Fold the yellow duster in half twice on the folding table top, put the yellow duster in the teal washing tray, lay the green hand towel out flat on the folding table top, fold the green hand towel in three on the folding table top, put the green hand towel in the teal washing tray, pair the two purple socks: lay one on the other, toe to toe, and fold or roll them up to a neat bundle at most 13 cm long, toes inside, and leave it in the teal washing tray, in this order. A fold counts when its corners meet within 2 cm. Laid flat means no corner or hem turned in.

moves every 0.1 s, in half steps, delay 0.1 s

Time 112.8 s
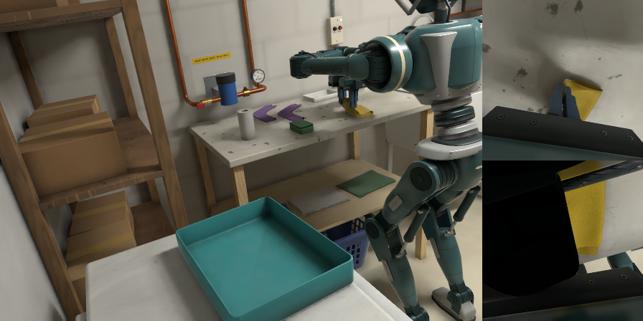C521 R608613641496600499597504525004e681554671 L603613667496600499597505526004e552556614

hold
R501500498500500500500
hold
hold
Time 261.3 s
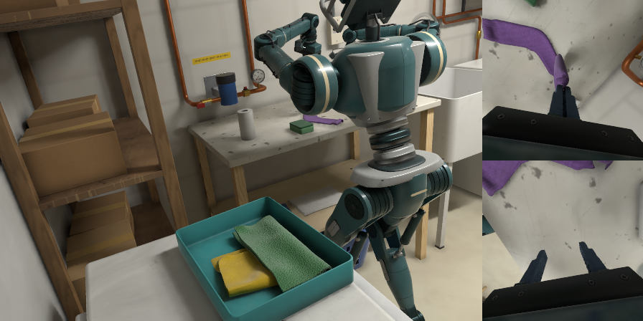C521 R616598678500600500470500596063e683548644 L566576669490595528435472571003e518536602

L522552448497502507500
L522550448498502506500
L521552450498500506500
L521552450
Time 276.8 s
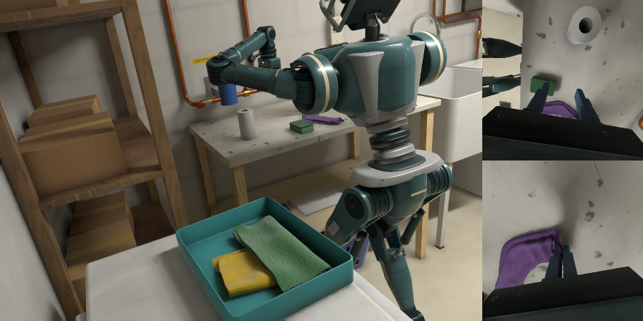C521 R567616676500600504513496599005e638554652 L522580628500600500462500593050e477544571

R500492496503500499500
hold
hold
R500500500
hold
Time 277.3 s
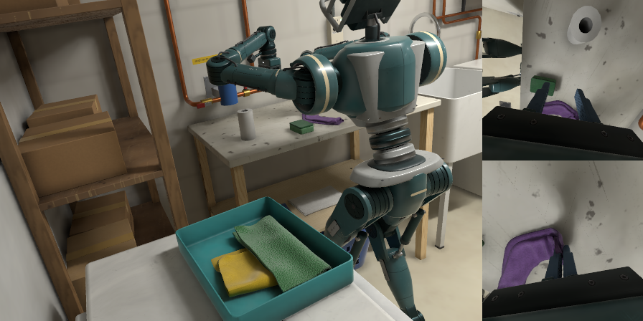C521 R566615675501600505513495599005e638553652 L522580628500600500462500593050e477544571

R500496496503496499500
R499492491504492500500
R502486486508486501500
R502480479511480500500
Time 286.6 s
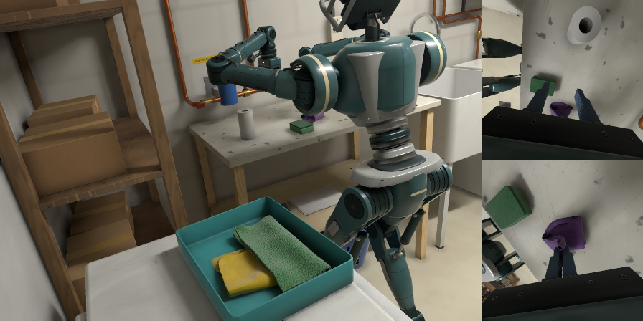C521 R567611659504597474488526596005e636552652 L522580628500600500462500593050e477544571

R496516509498508499540
hold
R499502502
hold
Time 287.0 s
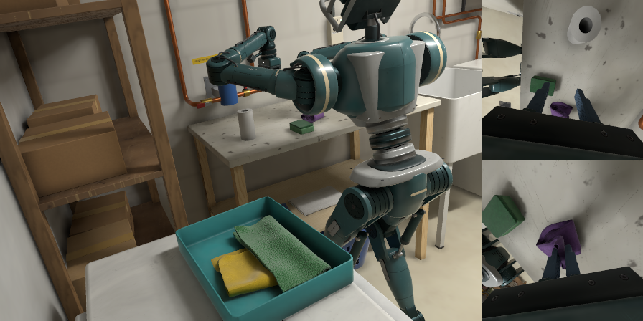C521 R566614660503596473492528596020e635554652 L522580628500600500462500593050e477544571

hold
hold
hold
hold
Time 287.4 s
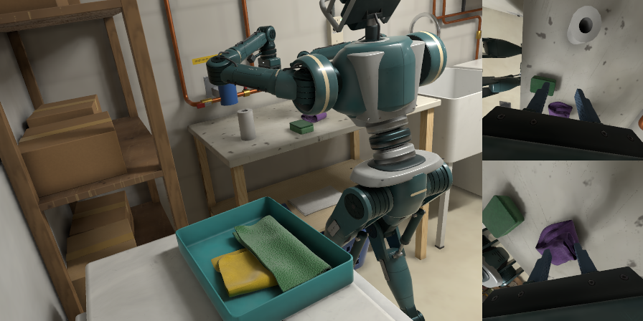C521 R566614661503596473492527596045e635554652 L522580628500600500462500593050e477544571

R500498500
R500496504504500502500
R498492510508500501500
R498486514511502500500
R499482517515506500505e505474498
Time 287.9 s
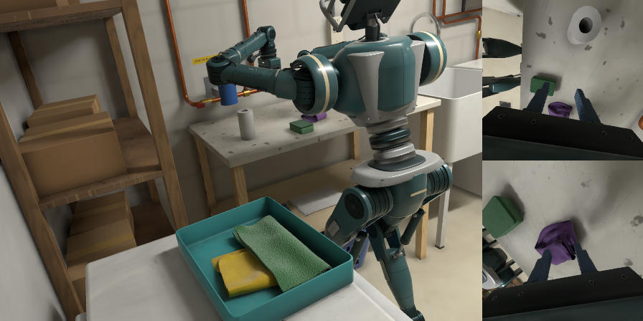C521 R565612662502597477492523597045e636552652 L522580628500600500462500593050e477544571

R500482515515512500500
R502484510513520499506
R504488502509528499500
R504492495505532498505
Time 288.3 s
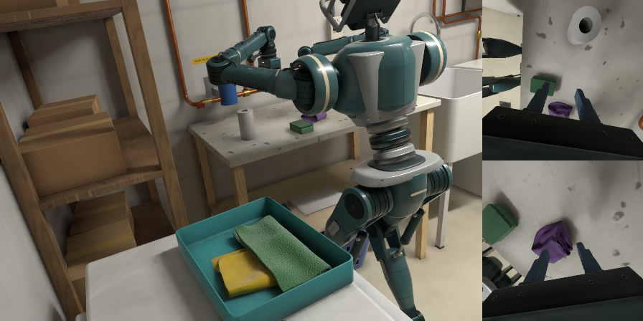C521 R566609665501599486502514599055e637548652 L522580628500600500462500593050e477544571

R504494491503532497500
R505496489503532497506
R505496489503534499500
R505494489503534499506e507484499
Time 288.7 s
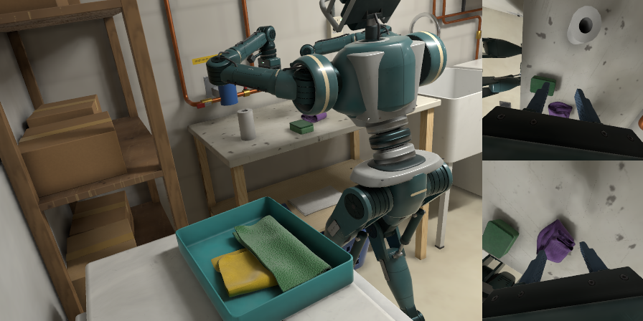C521 R567607663499600491530509595066e641546652 L522580628500600500462500593050e477544571

R505494489503534497500e508482497
R503494488503534499505e507488499
R505494489501532498500e507490499
R505494489502534496506e503486497
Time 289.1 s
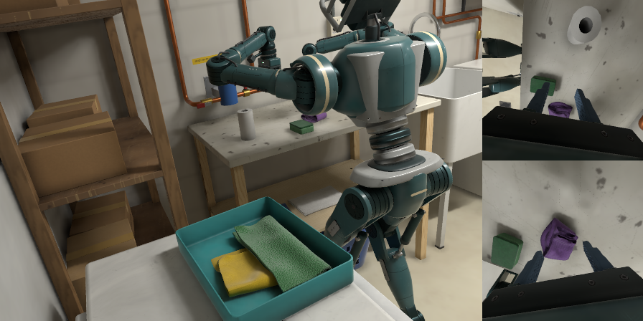C521 R567606660498600493551507586078e642543651 L522580628500600500462500593050e477544571

R505494489503534497500
R505494489503532499505
R504494491503534499500
R504496491503534497506
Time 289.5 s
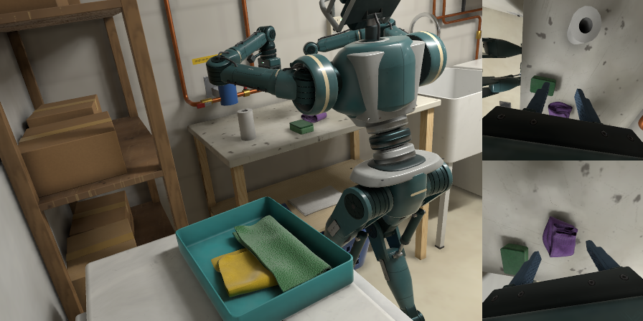C521 R569605658499600496571504570089e644540651 L522580628500600500462500593050e477544571

R505496489503532497500
R505494489503532499504
R504494491503530499500e502482494
R503496493503526499500
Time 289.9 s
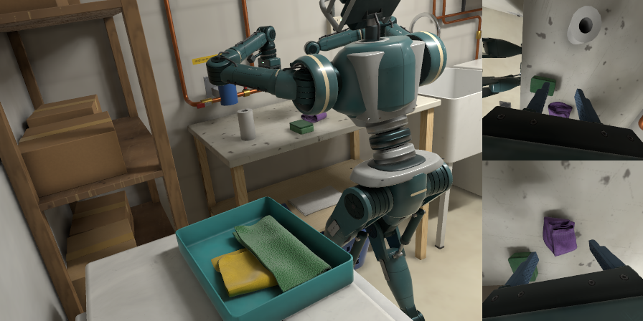C521 R570604656499600499588501547099e644537650 L522580628500600500462500593050e477544571

R500496494501518498500
R502498496501510498500
hold
hold
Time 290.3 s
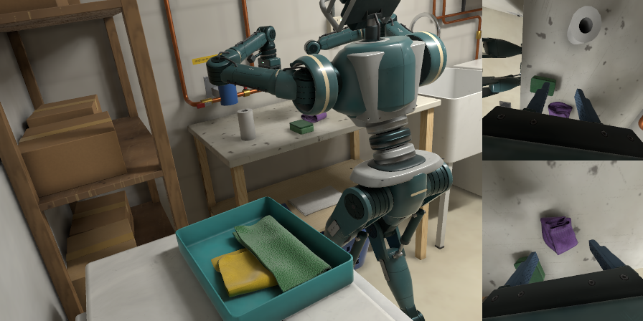C521 R570603654501600500593499536099e644535649 L522580628500600500462500593050e477544571

hold
R497510503500498500504
R492520503500494500509
R490534504499492502500
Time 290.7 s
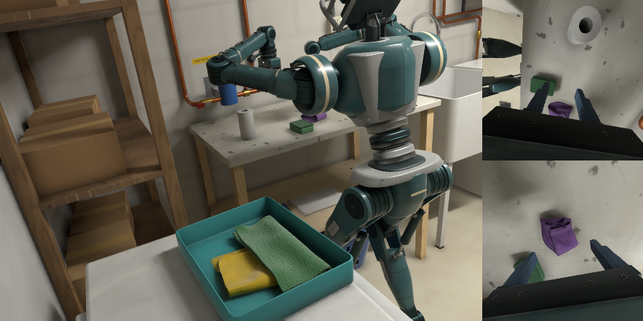C521 R570605655501600500593499537107e644536649 L522580628500600500462500593050e477544571

R489546506499490502500
R491558507500490500500
R491560505500494500500
R495552502500496500500e488522504
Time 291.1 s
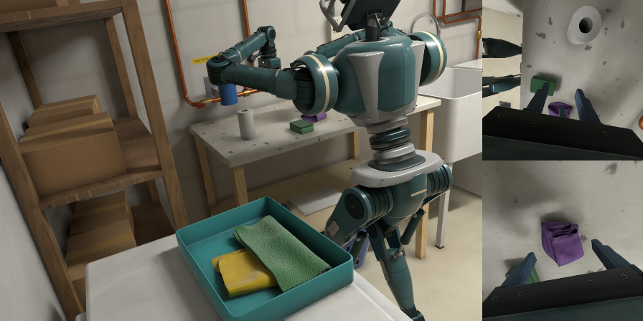C521 R567615656500600500590500543108e641542651 L522580628500600500462500593050e477544571

R499540502e493512501
R502528501
R500516500
R500508500
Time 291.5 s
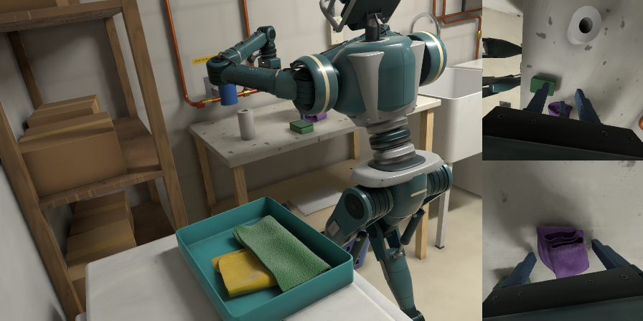C521 R567624656500600500590500544108e639546651 L522580628500600500462500593050e477544571

hold
hold
R500500500500500500460
R500500500500500500460
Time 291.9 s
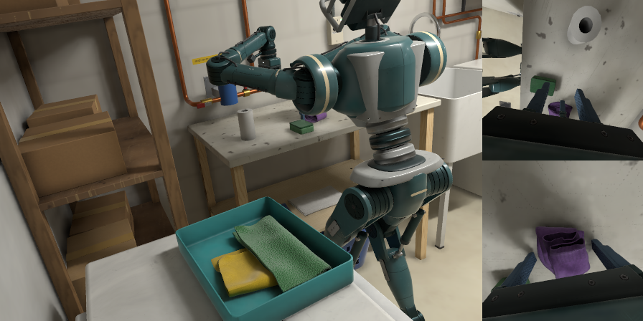C521 R567624656500600500590500544105e639546651 L522580628500600500462500593050e477544571

R500500500500500500460
R500500500500500500460
R500500500500500500460
R500500500500500500490
